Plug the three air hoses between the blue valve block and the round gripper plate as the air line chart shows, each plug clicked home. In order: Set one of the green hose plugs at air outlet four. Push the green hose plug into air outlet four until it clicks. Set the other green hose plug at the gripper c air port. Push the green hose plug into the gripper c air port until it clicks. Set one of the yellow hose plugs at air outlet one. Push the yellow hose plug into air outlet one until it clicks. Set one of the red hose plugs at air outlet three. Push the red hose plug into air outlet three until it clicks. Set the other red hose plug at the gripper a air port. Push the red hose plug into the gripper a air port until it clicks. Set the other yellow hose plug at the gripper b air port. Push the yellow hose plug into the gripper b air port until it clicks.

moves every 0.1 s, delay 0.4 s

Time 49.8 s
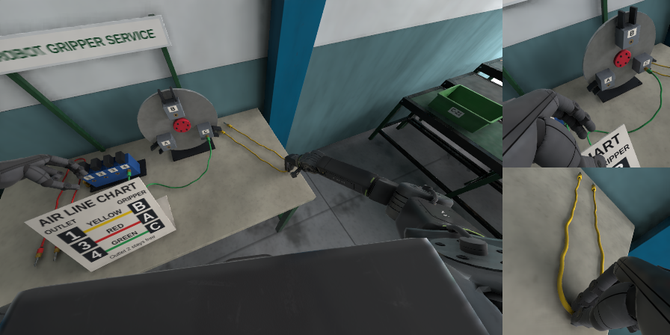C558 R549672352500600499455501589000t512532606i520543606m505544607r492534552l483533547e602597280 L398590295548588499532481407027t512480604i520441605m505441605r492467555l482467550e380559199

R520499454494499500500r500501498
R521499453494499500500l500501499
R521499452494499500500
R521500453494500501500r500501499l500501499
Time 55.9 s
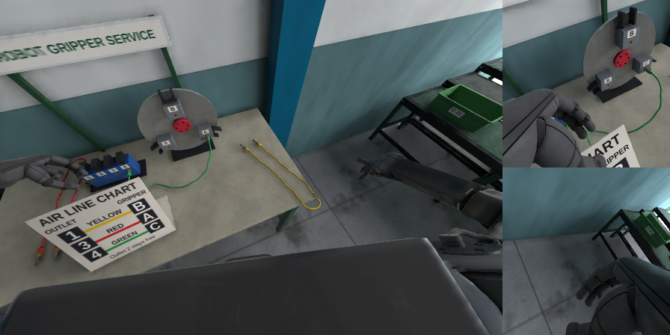C558 R626661339492600495563509577027t513520604i520559606m505559605r491534556l482533550e625574260 L398590295547588499532481407027t512480604i520441605m505441605r492467555l482467550e379559200

B513550520
B514555522
B515560524
B516564526
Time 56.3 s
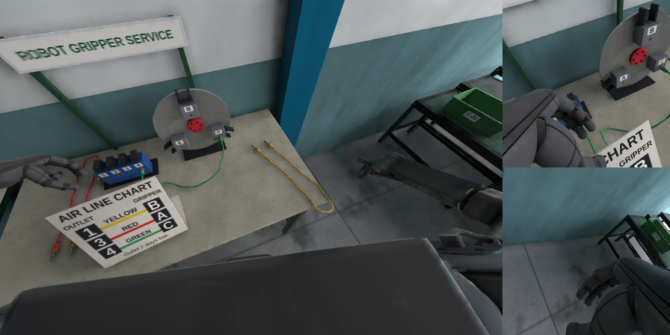C558 R626661339492600495563509577027t513520604i520559606m505559605r491534556l482533550e627574259 L397590295548588499532481407027t512480604i520441605m505441605r492467555l482467550e381559200

B517566527
B517566527
B517566526
B517564526
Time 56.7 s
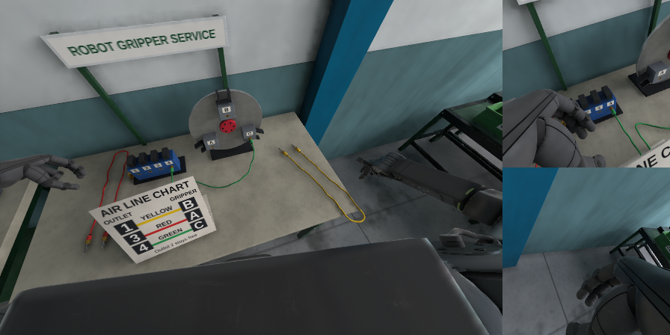C558 R626661339492600495563509577027t513520604i520559606m505559605r491534556l482533550e629574258 L398590295548588499532481407027t512480604i520441605m505441605r492467555l482467550e382559200

B516561525
B514557523
B513551520
B512544518
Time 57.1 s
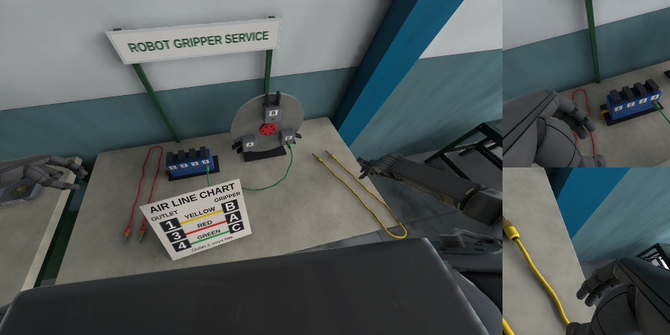C558 R627661339492600495563509577027t513520604i520559606m505559605r491534556l482533550e630574258 L398590295548588499532481407027t512480604i520441605m505441605r492467555l482467550e383559200

B510537515
B508529511
B505519508
B503510504
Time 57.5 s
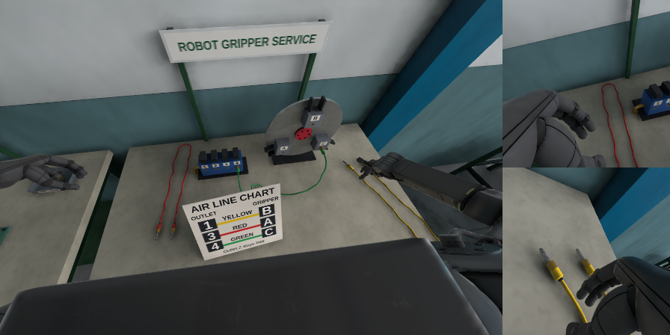C558 R627660339493600495563509577027t513520604i520559606m505559605r491534556l482533550e629574258 L399590295548588499532481407027t512480604i520441605m505441605r492467555l482467550e383559200

hold
hold
hold
hold
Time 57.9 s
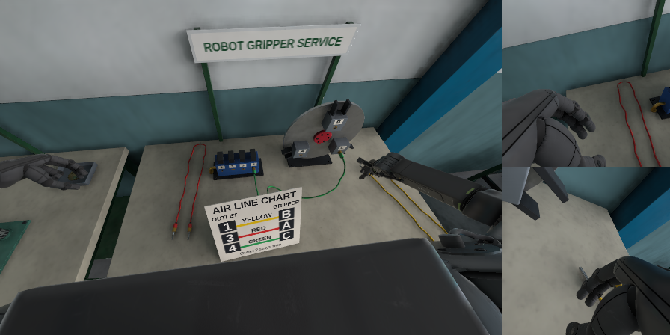C558 R627660338493600495563509577027t513520604i520559606m505559605r491534556l482533550e628574259 L399590295548588499532481407027t512480604i520441605m505441605r492467555l482467550e382559199

hold
hold
hold
hold
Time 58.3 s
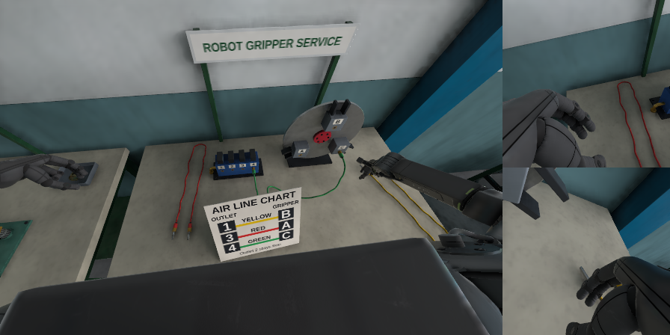C558 R626661339492600495563509577027t513520604i520559606m505559605r491534556l482533550e625574260 L398590295548588499532481407027t512480604i520441605m505441605r492467555l482467550e379559199

hold
hold
hold
R509499502500505499500
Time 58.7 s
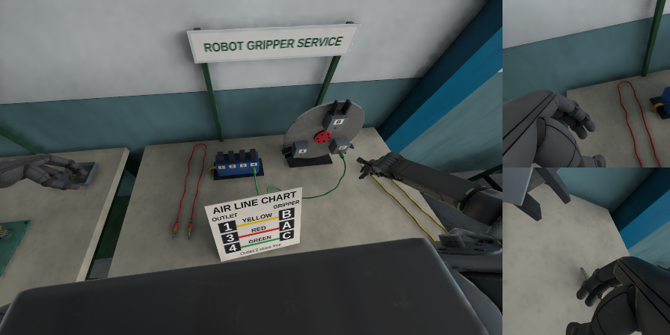C558 R627661339492600495563509577027t513520604i520559606m505559605r491534556l482533550e626574260 L398590295548588499532481407027t512480604i520441605m505441605r492467555l482467550e380559199

R520499506501512497500
R534498513502520496500
R542498517503524494500
R540498518503524494500
R533498516503521495500
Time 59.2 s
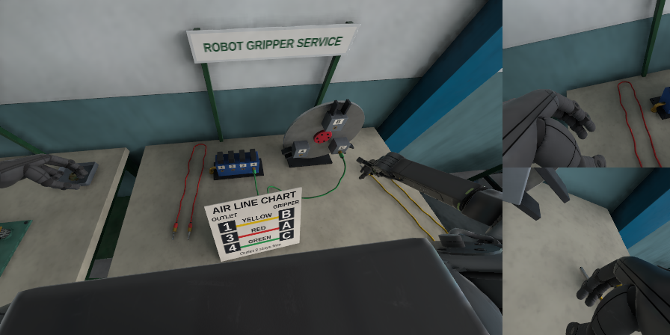C558 R627661339492600495564509576027t513520604i520559606m505559605r491534556l482533550e625574260 L398590295548588499532481407027t512480604i520441605m505441605r492467555l482467550e380559199

R520498510502514496500
R510499505
hold
hold
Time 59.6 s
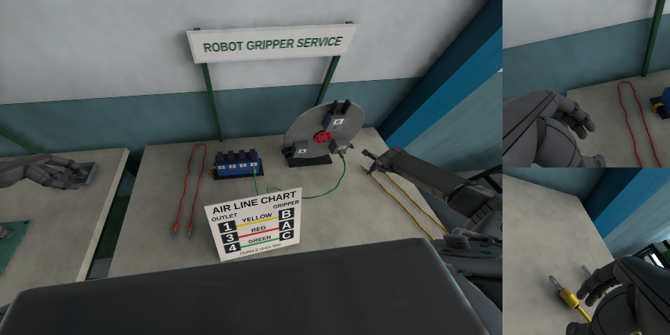C558 R639661344497600499581504559027t513520604i520559606m505559605r491534556l482533550e622579264 L398590295548588499532481407027t512480604i520441605m505441605r492467555l482467550e379559199

hold
hold
R498515502
R497530505
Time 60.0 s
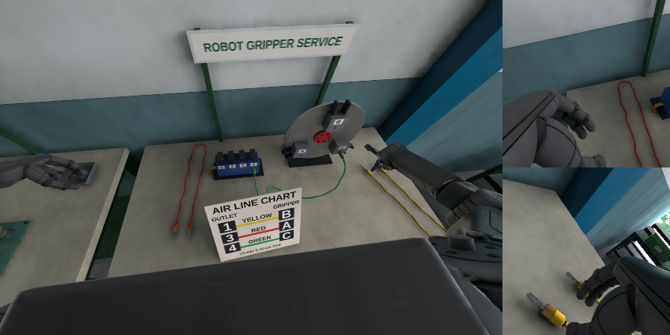C558 R645660347500600500588500548027t513520604i520559606m505559605r491534556l482533550e619582267 L398590295548588499532481407027t512480604i520441605m505441605r492467555l482467550e380559199

R496535505
R498528503
R499518501
R499511499
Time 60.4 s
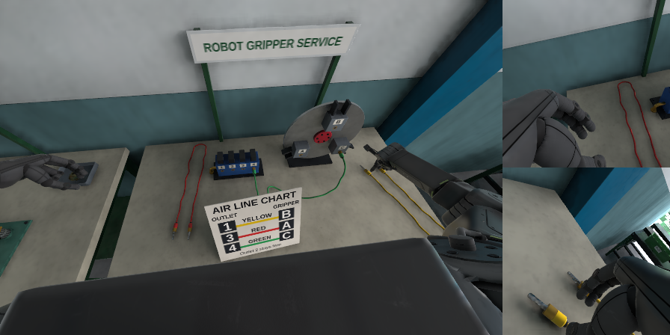C558 R644663348500600500588500548027t513520604i520559606m505559605r491534556l482533550e619583268 L398590295548588499532481407027t512480604i520441605m505441605r492467555l482467550e380559199

hold
hold
hold
hold
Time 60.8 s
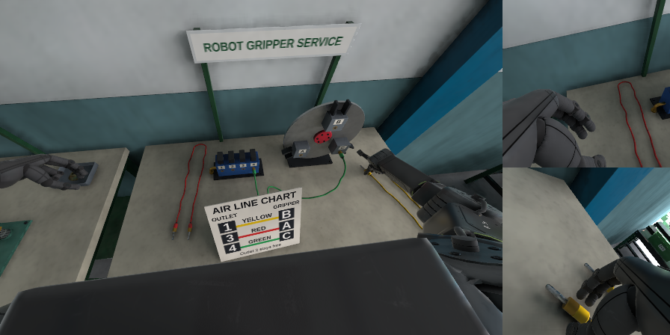C558 R644672349500600500588500548027t513520604i520559606m505559605r491534556l482533550e613590272 L398590295548588499532481407027t512480604i520441605m505441605r492467555l482467550e380559199

Rt500505500i500494500m500495500
hold
Rt500505500i500493500m500495500
Rt500504500i500493499m500495500
Rt500504500i500493499m500495500
